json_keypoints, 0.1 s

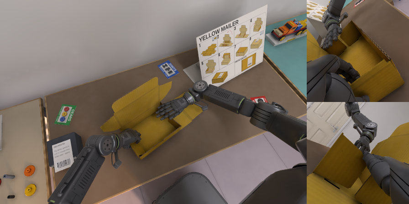R 469 -124 16, 0 63 -78, 10 78 62, 23, tips 38 90 62, 23 121 82, 3 129 85, -15 122 82, -34 103 71. L 456 89 49, -4 1 -100, -7 100 2, 23, tips 13 -23 103, 17 -56 103, 4 -60 104, -10 -61 102, -23 -62 92. Base. Camera 245 107 793, 39 -25 -89, -58 -81 -3
{"right": {"points": [469.4, -199.2, 109.3, 467.1, -140.5, 2.5, 471.2, -107.4, 29.2], "thumb": [38.5, 89.5, 62.4], "index": [22.7, 120.6, 81.7], "middle": [3.2, 129.1, 85.3], "ring": [-14.7, 121.9, 81.8], "little": [-33.8, 103.2, 71.3]}, "left": {"points": [461.3, 87.4, 168.5, 454.8, 110.2, 48.9, 457.8, 67.5, 48.2], "thumb": [12.9, -22.7, 102.9], "index": [17.1, -56.4, 103.5], "middle": [3.8, -59.8, 103.7], "ring": [-10.5, -60.9, 102.4], "little": [-23.0, -62.4, 91.9]}, "base": [0.0, 0.0, 0.000]}

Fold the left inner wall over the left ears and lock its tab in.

{"right": {"points": [468.7, -198.2, 100.1, 464.5, -142.7, -8.9, 469.5, -105.0, 20.9], "thumb": [49.5, 83.5, 65.4], "index": [22.8, 120.9, 81.8], "ring": [-14.6, 121.9, 81.8], "little": [-35.8, 98.2, 77.3]}, "left": {"points": [461.9, 85.4, 165.3, 455.7, 99.6, 45.6, 457.5, 73.7, 45.3], "thumb": [14.9, -37.7, 98.9], "index": [17.1, -51.6, 102.6], "middle": [3.8, -58.9, 103.7], "ring": [-10.5, -60.7, 102.4], "little": [-23.0, -62.2, 91.9]}, "base": [0.0, 0.1, 0.000]}
